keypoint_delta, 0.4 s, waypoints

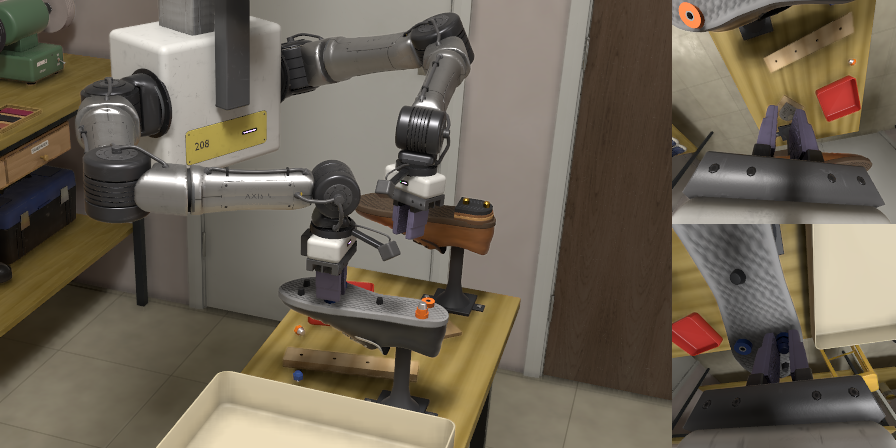R 18 783 1464, 0 100 0, -32 0 -95, 15. L 148 734 1599, -6 100 -7, -72 0 70, 18. Base. Camera 1004, 1 42 91, 100 -3 0

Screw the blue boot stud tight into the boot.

R500499500506501476492501526 L500500500 B500500500
